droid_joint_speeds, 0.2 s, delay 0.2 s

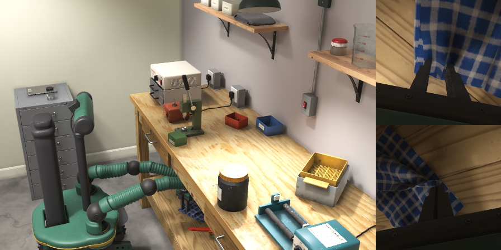R joints 10 61 17 46 2 54 0, 746 -165 359, 35 26 -90, -4 -96 -29, 3. L joints -22 71 -1 34 -1 74 51, 637 -30 284, 3 2 -100, 48 -88 0, 27. Torso joints 26. Base. Camera -172 -2192 1964, 32 85 -42, 93 -36 0

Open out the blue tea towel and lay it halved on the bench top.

[0.00, 0.00, 0.00, 0.00, 0.00, 0.00, 0.00, 0.95, -0.01, 0.09, 0.00, -0.20, 0.00, 0.11, 0.01, 0.92, 0.000, 0.000, 0.000, 0.00]
